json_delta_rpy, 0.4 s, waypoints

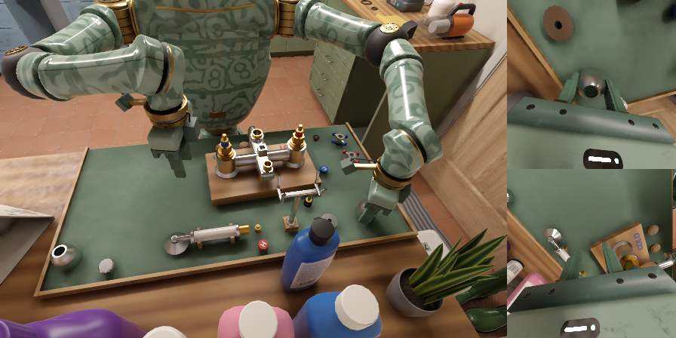R 519 -90 1036, 0 1 -100, -97 25 0, 39. L 630 311 930, 0 0 -100, -81 59 0, 45. Base. Camera 892 -19 1440, -63 13 -76, 17 98 3

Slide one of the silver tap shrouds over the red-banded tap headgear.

{"right": {"position": {"x": -0.5, "y": -0.1, "z": 0.3}}, "left": {"position": {"x": -94.4, "y": -67.6, "z": 108.6}, "grip": 0.37}, "base": {"forward": 0.1, "left": 0.0, "turn_left": 0.0}}
